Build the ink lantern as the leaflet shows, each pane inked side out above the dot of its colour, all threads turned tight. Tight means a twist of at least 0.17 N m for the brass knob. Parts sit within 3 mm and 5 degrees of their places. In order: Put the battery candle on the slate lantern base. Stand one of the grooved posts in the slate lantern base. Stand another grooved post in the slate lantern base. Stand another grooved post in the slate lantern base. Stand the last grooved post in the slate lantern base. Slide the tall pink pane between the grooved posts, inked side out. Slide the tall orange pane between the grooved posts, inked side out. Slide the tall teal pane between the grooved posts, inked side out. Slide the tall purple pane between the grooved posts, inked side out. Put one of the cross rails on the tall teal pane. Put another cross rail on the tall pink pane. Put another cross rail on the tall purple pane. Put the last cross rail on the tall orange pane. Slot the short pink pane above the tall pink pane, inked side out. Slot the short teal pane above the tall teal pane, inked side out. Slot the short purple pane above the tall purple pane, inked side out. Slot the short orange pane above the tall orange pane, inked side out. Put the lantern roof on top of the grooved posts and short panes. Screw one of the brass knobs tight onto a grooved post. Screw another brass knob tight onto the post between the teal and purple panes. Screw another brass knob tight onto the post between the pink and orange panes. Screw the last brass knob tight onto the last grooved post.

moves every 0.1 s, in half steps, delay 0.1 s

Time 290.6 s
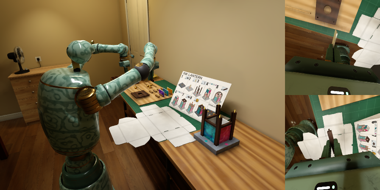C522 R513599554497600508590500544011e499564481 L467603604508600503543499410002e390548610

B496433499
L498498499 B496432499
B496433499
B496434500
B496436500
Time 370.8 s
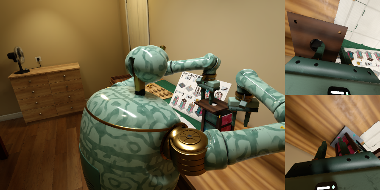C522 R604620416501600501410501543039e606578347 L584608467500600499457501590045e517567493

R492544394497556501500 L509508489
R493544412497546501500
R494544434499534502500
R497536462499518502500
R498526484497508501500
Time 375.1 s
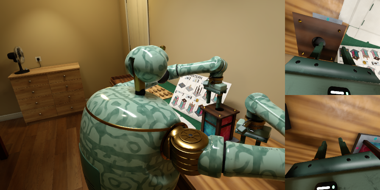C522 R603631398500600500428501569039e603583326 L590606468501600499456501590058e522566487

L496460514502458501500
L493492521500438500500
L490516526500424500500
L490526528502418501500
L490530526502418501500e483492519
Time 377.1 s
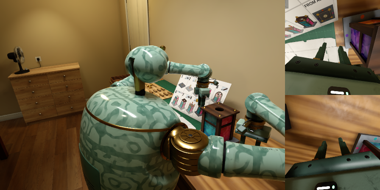C522 R603631398500600500428500569039e603583326 L583627496500600500516500401039e511565500

L494520519501442498500e495510511
L494512513500464500500
L498506505500480500500
hold
hold
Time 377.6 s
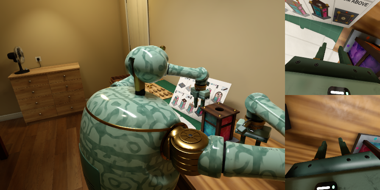C522 R603631398500600500428500569039e603583326 L582632499501600499553499415039e510566502

hold
B498503500
B495511499
B490520499
R495496502 B486527499
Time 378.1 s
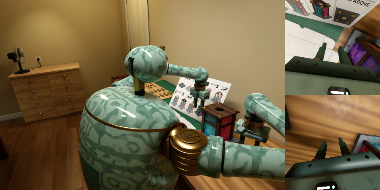C522 R599632400500600500428500569039e598583328 L578632501500600499552499415039e506566504

B482534498
B479540497
B477545497
B476548497
B474550497
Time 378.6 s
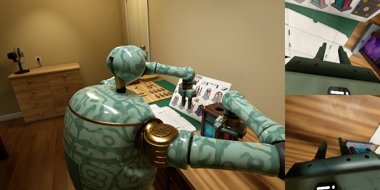C522 R580631409500600500428500570039e576583338 L560631510500600499551499414039e485566514

B474550497
B475548497
B477545497
B480540498
B483534498
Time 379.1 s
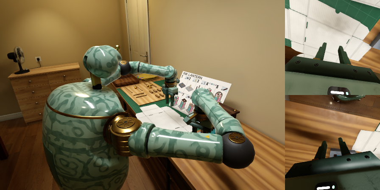C522 R554631420501600500429501571039e551583349 L535631522501600499550499414039e462566527

B486527498
L501498498 B490519499
B494510500
B498505500
B502508499
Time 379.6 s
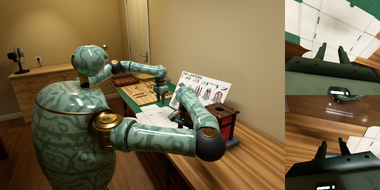C522 R544631425501600500429501571039e542583353 L525631527501600499550499413039e453566531

B503517499
B504526499
L494500504500500500500 B506535498
B508543497
B508550497
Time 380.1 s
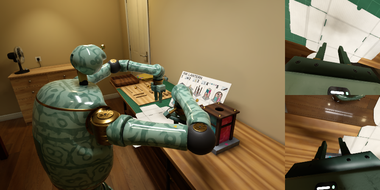C522 R538631436500600500430500571039e535583367 L520631538500600500549500413039e448566545

B509556497
B510562496
B511566496
B511568496
B512569496
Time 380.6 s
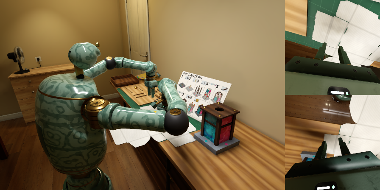C522 R525631464500600500431500572039e520583395 L508632566500600500548500412039e435566575

B512570496
B511568496
L500498500 B511566496
B510562497
B509557497
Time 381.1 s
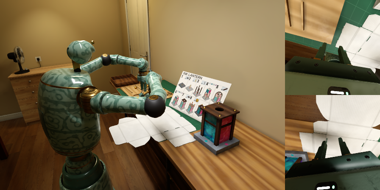C522 R510631496500600500432501573039e504583426 L494631598500600499547499412039e422566607

B508552497
B507545497
B506536498
B505527499
B503519499
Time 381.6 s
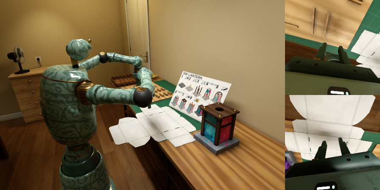C522 R500631517501600500433501574039e495583446 L486631619500600499546499411039e414566627

B501509499
B501503500
B502502500
B504503500
B506504500
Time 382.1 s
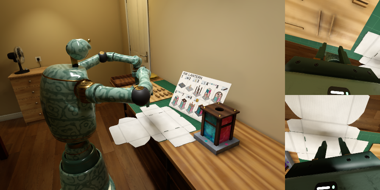C522 R499631521500600500433500574039e494583449 L485631623500600500546500411039e413566630

B507505499
B509507499
B511509499
B513511499
B514512499
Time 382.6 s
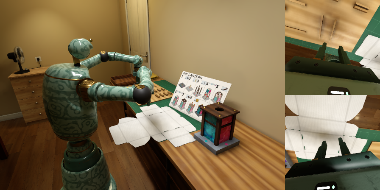C522 R501631527500600500433500574039e496583455 L487631629500600500546500411039e416566637

B515513499
B517514499
B519515499
B520516499
B520517498
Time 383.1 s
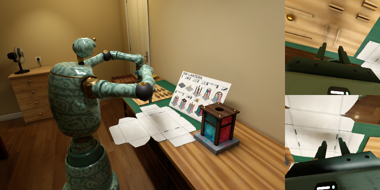C522 R504631537500600500433500574039e499583466 L491631639500600500546500411039e420566648

B521517498
B522518498
B523519499
B523519499
B524519498
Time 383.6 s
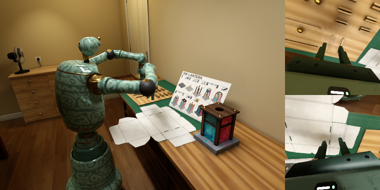C522 R510631552500600500434501575039e504583480 L497632654500600500545500411039e426566662

B524520498
B524520498
B524520498
B524520499
B524520499
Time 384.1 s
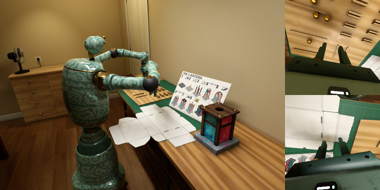C522 R515631565500600500434500575039e509583495 L503631668500600500544500410039e432566678

B523519498
B522518498
B522518498
B521517499
B519516499
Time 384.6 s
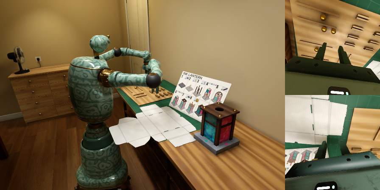C522 R520631580500600500435501576039e513583508 L509631683500600500544500410039e438566692

B518515499
B517514499
B516513499
B515512499
B513511499
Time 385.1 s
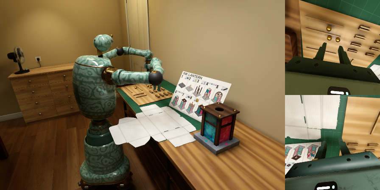C522 R524631591500600500435501576039e517583519 L513632693500600499543499410039e442566702

B511509499
B509508499
B508507499
B506505499
B504503500
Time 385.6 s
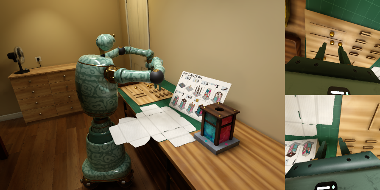C522 R526631596500600500435501576039e519583524 L515632699500600499543499410039e444566708

B503502500
hold
hold
hold
hold
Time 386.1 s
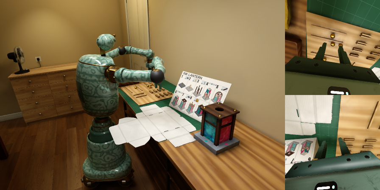C522 R527631597500600500435501576039e519583525 L516631700500600500543500410039e445566709

L500532500
L504566502501502498500
L504578502
L504570502
L502554501
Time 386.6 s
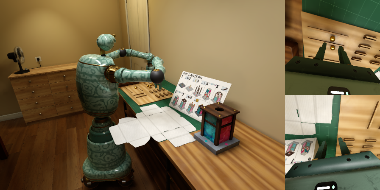C522 R527631597500600500435501576039e519583525 L517646700501600500542500409039e447575709

L500534500501502498500
L500516500
hold
hold
hold
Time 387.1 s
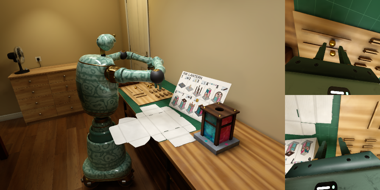C522 R527631597500600500435500576039e519583525 L517651700501600500542500409039e447578709

L498514499498500499500
L498528499
L500536500
L500534500
L500526500
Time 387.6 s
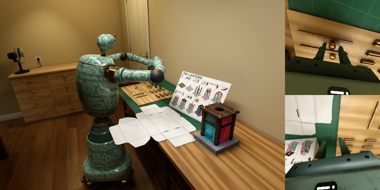C522 R527631597500600500435500576039e519583525 L517658700501600499542499409039e448582709

L498516499
L498506499
hold
hold
L500498500500500500461
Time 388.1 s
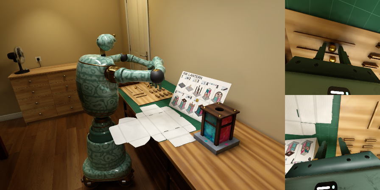C522 R527631597500600500435500576039e519583525 L517660700502600499542499409039e448583709

L500500500
hold
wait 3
R478508534 L484476511500494500500e487472514
R457516573 L468452523500488500500
R444518596 L448436543500480500500
